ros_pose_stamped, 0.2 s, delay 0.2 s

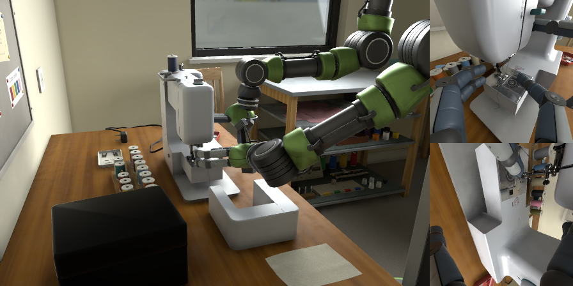R 569 -200 85, 70 9 -71, 70 9 71, 126, tips 0 -103 127, 12 113 118, -12 102 129. L 600 -96 106, 70 -68 -21, -71 -69 -11, 53, tips 0 35 146, 12 -34 147, -12 -34 147. Base. Camera 721 726 433, -16 -93 -34, -99 17 0
right_pose: {position: {x: 0.5688, y: -0.1998, z: 0.0855}, orientation: {x: 0.609, y: 0.695, z: 0.288, w: 0.252}}
right_gripper: {position: 0.1261}
right_thumb: {thumb_x: 0.0000, thumb_y: -0.1031, thumb_z: 0.1269}
right_index: {index_x: 0.0115, index_y: 0.1129, index_z: 0.1178}
right_middle: {middle_x: -0.0115, middle_y: 0.1024, middle_z: 0.1285}
left_pose: {position: {x: 0.6003, y: -0.0965, z: 0.1060}, orientation: {x: 0.702, y: -0.332, z: 0.596, w: 0.206}}
left_gripper: {position: 0.0527}
left_thumb: {thumb_x: 0.0000, thumb_y: 0.0354, thumb_z: 0.1456}
left_index: {index_x: 0.0115, index_y: -0.0345, index_z: 0.1466}
left_middle: {middle_x: -0.0115, middle_y: -0.0342, middle_z: 0.1466}
base: {forward: 0.0000, left: 0.0000, turn_left: 0.000}

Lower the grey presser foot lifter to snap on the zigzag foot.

right_pose: {position: {x: 0.5661, y: -0.2009, z: 0.0795}, orientation: {x: 0.615, y: 0.701, z: 0.274, w: 0.237}}
right_thumb: {thumb_x: 0.0000, thumb_y: -0.1033, thumb_z: 0.1267}
right_index: {index_x: 0.0115, index_y: 0.1143, index_z: 0.1119}
right_middle: {middle_x: -0.0115, middle_y: 0.1022, middle_z: 0.1289}
left_gripper: {position: 0.0526}
left_thumb: {thumb_x: 0.0000, thumb_y: 0.0358, thumb_z: 0.1456}
left_index: {index_x: 0.0115, index_y: -0.0347, index_z: 0.1465}
left_middle: {middle_x: -0.0115, middle_y: -0.0347, middle_z: 0.1465}
